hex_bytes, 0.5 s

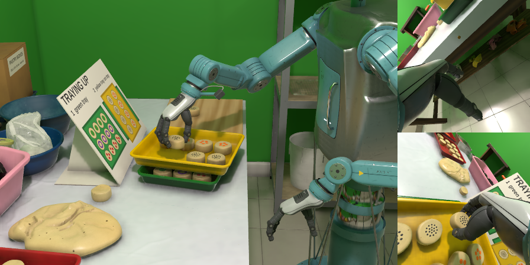R -73 561 1268, 0 100 0, -88 0 -48, 40, tips 15 18 124, 22 73 126, 4 73 125. L 243 753 1079, 0 100 0, 100 0 4, 96, tips 15 12 123, 21 -106 124, 4 -106 125. Base. Camera 1449, 0 39 92, 100 1 0

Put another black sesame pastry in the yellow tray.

8027FFA39800800800BD4800800800800800800800800800800800800800800800000800800800800800800800800800800800800
